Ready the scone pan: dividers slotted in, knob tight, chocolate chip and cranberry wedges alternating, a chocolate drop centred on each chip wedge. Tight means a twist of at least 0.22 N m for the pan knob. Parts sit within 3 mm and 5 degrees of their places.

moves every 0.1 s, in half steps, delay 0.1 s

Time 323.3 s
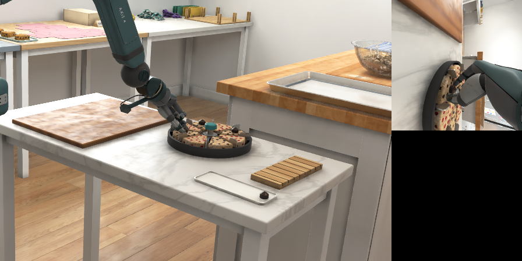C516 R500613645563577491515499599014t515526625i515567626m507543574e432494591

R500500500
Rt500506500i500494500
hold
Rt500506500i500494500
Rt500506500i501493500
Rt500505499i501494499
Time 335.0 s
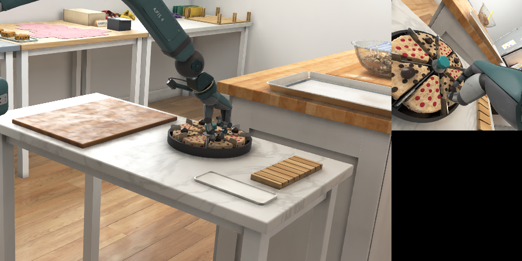C516 R524612632508599490577500564008t515531624i516563625m506544568e443501582

Rt500499500i500501500
Rt500498500i500502500
hold
hold
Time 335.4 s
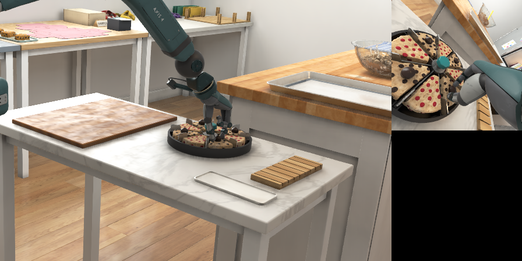C516 R524612632508599490577500564010t515529624i516564625m506544568e443501582

R500498500t500498500m500500502
R500486500i500501500
R500472498i499502500m500500502
R505458492t500499500m500500502
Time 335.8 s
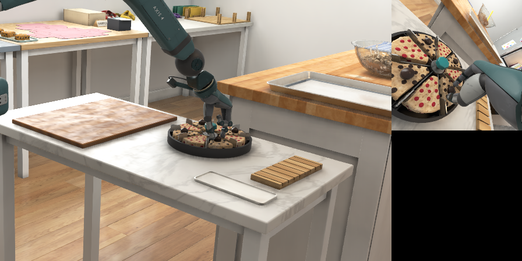C516 R524610632508599490577500564012t515527624i516566625m506544570e443501581

R509454489498500498500m500500502
R509468491m500500502
Rm500500502
Rm500500502
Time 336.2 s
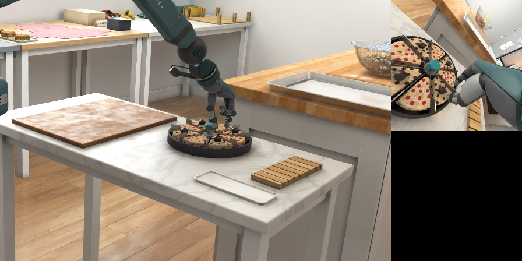C516 R525603630509599490577500564014t515527624i515567625m506544572e441496579

Rm500500502
R498504502
R493520508
R489538513502500502500
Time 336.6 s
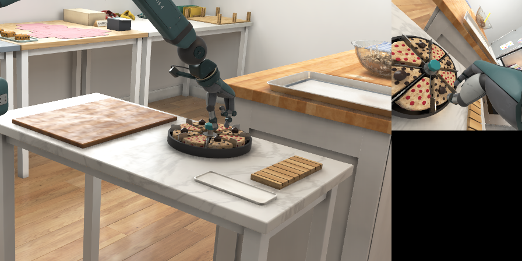C516 R525604630509599490577500564014t515527624i515567625m507543574e441496580

R491546509
R496540504
R498524502
hold
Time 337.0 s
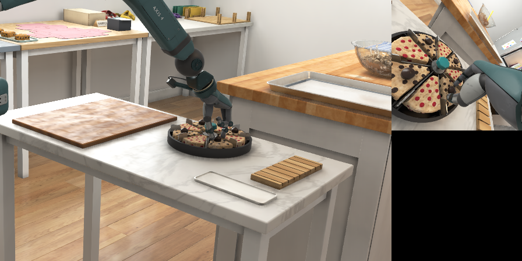C516 R524612632508599490577500564014t515527624i515567625m507543574e443501582

hold
hold
Rt500505500i500495500
Rt500502500i500497500
Rt501503499i501497499m500500498
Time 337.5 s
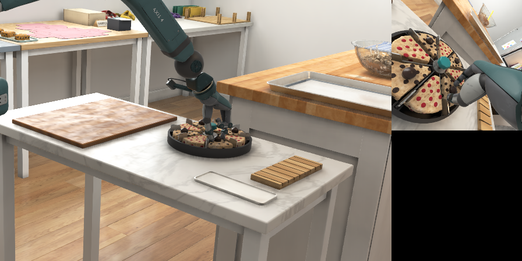C516 R524612632508599490577500564013t515527624i515567625m507543574e443501582

Rt500504500i500495500m500500501
Rt500503500i500496500m500500501
Rt500499501i500500501
Rt500503499i501496499m500500499
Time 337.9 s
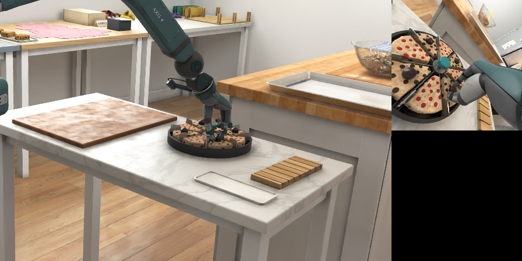C516 R524612632508599491577500564008t515531624i515563626m507543574e443501582

Rt500504499i501495499m500500497
hold
R500496500m500500497
R500490498m500500497
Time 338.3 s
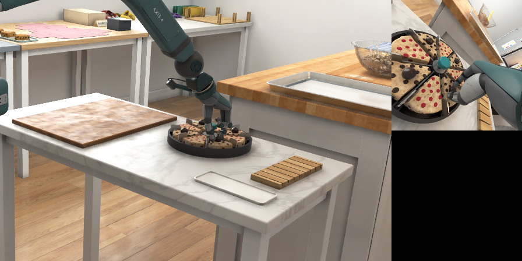C516 R524612632508599491577500564007t515531624i516563626m507544572e443501582

R502492498
R504496498t500504499m500500498
hold
hold
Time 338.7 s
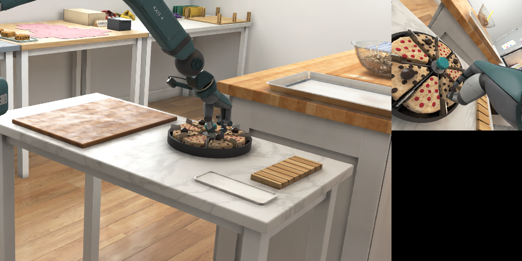C516 R524611632508599490577500564007t515531624i516562626m507544569e443501582

hold
R500506498
R502510498
hold
hold
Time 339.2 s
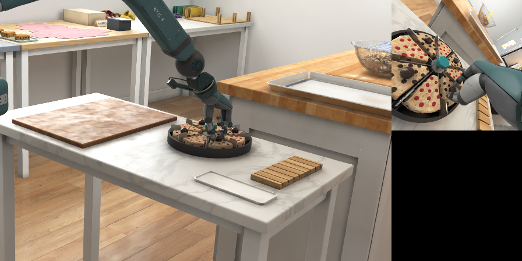C516 R524612631508599490577500564007t515531624i516562626m507544569e443501582

hold
R500500500500500500500i500497499
Rt500501500i500500499m500500502
Rt500497500i500504500m499500505
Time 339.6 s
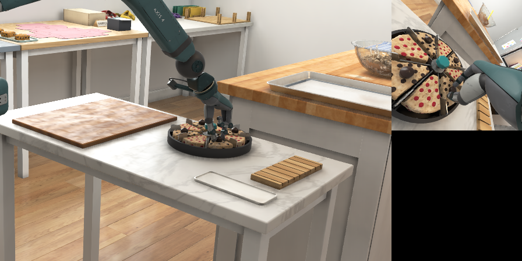C516 R524612631508599490577500564007t515531624i515562626m507544569e443502582

Rt500495500i500505500m499500505
hold
hold
hold
